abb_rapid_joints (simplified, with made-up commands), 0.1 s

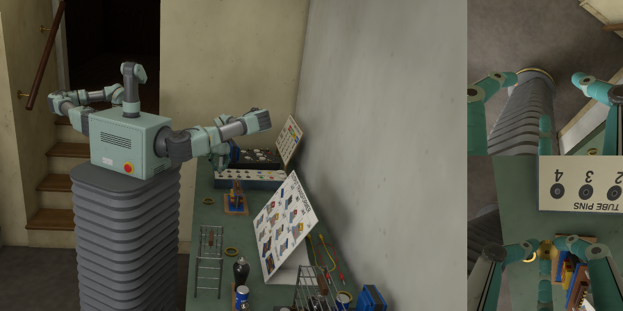R joints 104 34 -115 107 -107 83 -49, 479 -162 982, 0 0 -100, 7 -100 0, 22, tips 0 -17 146, 19 11 146, -16 9 146. L joints 91 75 -83 116 -127 120 1, 398 401 1049, 1 0 -100, 100 0 1, 81, tips 0 48 146, 42 -25 146, -42 -24 147. Torso joints 419. Base. Camera -1159 -1000 1779, 84 39 -36, 45 -89 8
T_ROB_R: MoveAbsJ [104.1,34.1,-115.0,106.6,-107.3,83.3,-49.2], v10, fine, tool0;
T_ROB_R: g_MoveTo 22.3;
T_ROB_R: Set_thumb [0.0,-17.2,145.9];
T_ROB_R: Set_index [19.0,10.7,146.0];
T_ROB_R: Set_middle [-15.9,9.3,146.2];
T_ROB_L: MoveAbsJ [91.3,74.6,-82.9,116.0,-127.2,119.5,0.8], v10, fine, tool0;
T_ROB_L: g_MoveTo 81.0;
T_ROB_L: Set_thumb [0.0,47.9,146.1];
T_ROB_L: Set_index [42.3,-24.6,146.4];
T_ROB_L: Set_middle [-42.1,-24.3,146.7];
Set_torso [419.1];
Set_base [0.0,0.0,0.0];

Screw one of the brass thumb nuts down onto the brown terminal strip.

T_ROB_R: MoveAbsJ [107.3,37.8,-118.5,107.9,-105.3,81.7,-80.9], v150, fine, tool0;
T_ROB_R: g_MoveTo 7.7;
T_ROB_R: Set_thumb [0.0,-10.0,142.7];
T_ROB_R: Set_index [9.3,5.8,141.7];
T_ROB_R: Set_middle [-5.3,3.4,141.2];
T_ROB_L: g_MoveTo 80.5;
T_ROB_L: Set_thumb [0.0,47.8,146.1];
T_ROB_L: Set_index [42.0,-24.4,146.4];
T_ROB_L: Set_middle [-41.8,-24.0,146.7];
